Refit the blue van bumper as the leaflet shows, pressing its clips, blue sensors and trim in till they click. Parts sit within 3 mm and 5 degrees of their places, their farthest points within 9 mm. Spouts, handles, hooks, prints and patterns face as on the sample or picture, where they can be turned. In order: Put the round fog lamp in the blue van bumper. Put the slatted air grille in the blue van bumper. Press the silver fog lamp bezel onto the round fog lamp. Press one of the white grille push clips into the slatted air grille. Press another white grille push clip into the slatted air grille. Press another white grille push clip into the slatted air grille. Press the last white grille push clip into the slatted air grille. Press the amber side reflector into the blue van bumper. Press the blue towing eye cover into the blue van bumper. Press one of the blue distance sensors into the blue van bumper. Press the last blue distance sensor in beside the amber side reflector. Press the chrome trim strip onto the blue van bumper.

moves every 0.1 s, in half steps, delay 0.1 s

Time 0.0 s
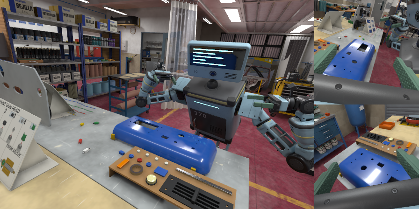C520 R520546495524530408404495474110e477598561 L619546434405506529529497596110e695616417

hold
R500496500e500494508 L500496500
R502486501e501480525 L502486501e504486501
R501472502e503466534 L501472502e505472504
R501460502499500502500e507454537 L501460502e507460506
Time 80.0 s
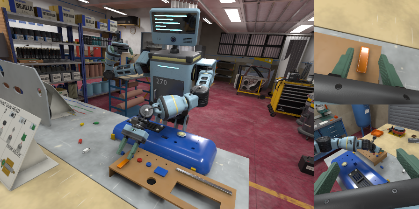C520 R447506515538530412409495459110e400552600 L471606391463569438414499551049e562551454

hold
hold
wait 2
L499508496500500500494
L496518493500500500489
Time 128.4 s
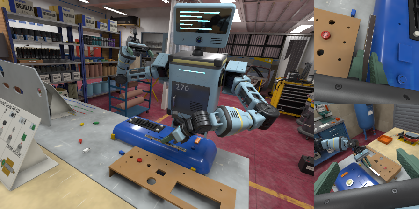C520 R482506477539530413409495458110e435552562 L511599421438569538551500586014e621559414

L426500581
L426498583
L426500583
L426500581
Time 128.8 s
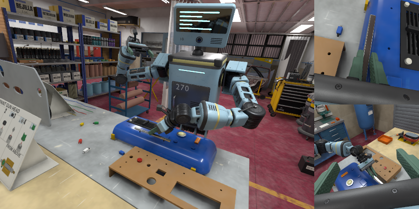C520 R482506477539530413409495458110e435552562 L498599437438569538552500586014e610559416

L428500580
L433500577
L448508561
L464514540
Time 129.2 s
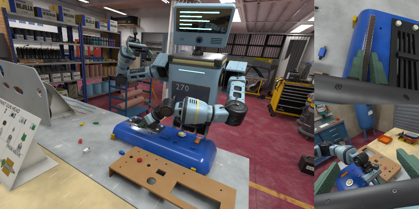C520 R482506477539530413409495458110e434552562 L482599454438569538552500586014e594559421

L482520520
L494520507
L499512502
L500504500
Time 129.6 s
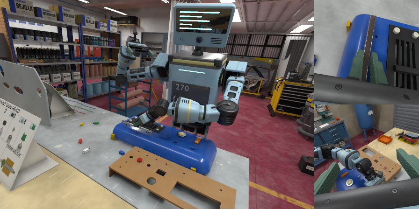C520 R482506477539530413409495458110e434552562 L477603460438569537551500586014e588561424

hold
hold
L508500510e503492497
L513502520
L513504520
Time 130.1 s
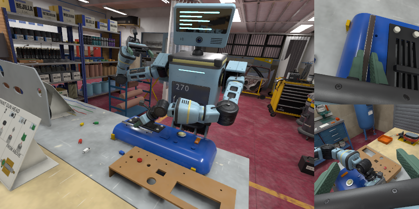C520 R482506477539530413409495458110e435552562 L478603461437568537551500586014e588561424

L510510517
L506512510
L503516503
L500520500
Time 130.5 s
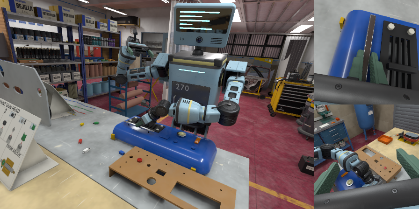C520 R482506477539530413409495458110e435552562 L480605464437568537551500586014e590562424

L500520500
L500512500
hold
L500508500
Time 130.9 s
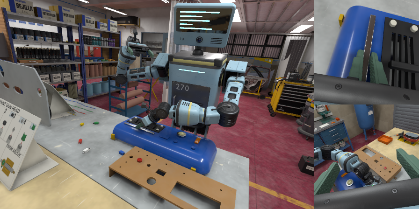C520 R483506477539530413409495458110e435552562 L480607464437568538551500586014e590563425

hold
L500510500
L502520499497498495500
L505530497496498493500
L507540498494500490500
L507548496
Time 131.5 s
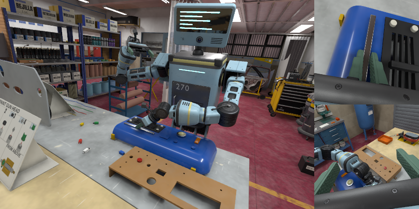C520 R483506477539530413409495458110e435552562 L480608464437568537551500586014e590563425

L507550496495500488500
L507548496
L505538497496500491500
L504526499500500494500
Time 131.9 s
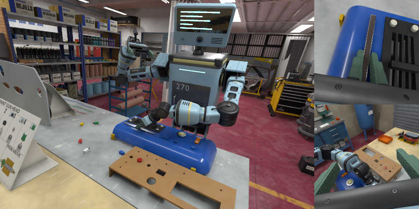C520 R483506477539530413409495458110e435552562 L480608464437569537551501586014e589563425

L502518499499500496500
L502510501
L500510500501500496500
L500510500501500498500
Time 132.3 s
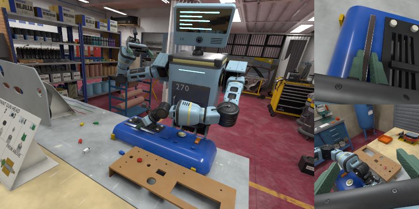C520 R482506477539530413409495458110e435552562 L480608464437568537551501586014e590563424

hold
hold
L500504500
L500502500
L500498500
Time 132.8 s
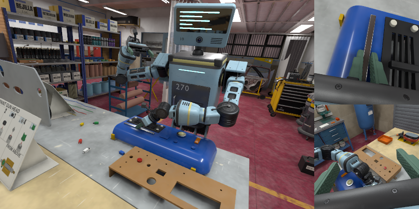C520 R482506477539530413409495458110e435552562 L480608464437568537551500586014e590563425

L500496500
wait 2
L500498500500500500516
L500500500
hold
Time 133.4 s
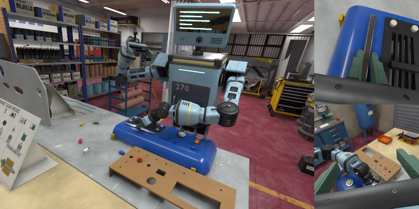C520 R482506477539530413409495458110e435552562 L480607464437568537551500586022e590563425

hold
hold
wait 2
L500502500
hold
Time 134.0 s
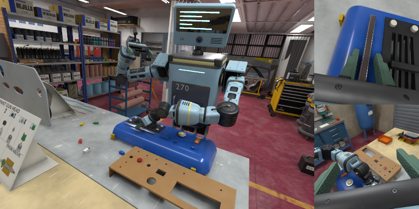C520 R482506477539530413409495458110e435552562 L480607464437569537551500586030e590563425

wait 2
L500488500500500500507
L502470499500500500529
L513446491
L529432483500500500532
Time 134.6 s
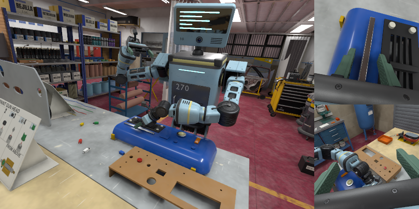C520 R482506477539530413409495458110e435552562 L480603464438569537551500586057e591560423

L550426470
L566430462501500498531
L567436460
L561442465500500500514
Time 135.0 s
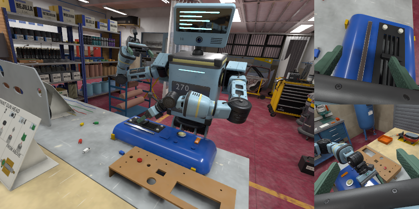C520 R482506477539530413409495458110e435552562 L492588457438569536551500586103e603552416

L544458475
L527474485
L512490493
hold
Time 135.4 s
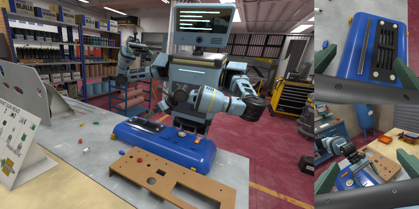C520 R483506477539530413409495458110e435552562 L500580452437569536551501586110e610549413

hold
hold
hold
hold
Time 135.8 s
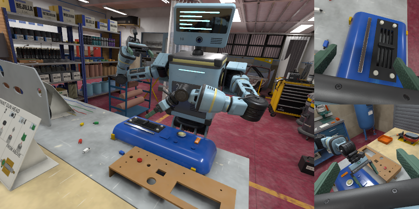C520 R482506477539530413409495458110e435552562 L500580452438569536551501586110e610549413

hold
hold
hold
hold
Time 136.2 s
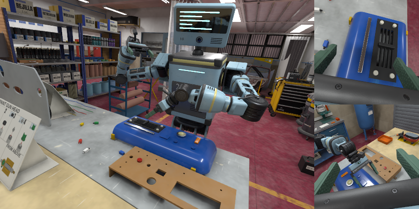C520 R482506477539530413409495458110e435552562 L500580452438569536551501586110e610549413

done
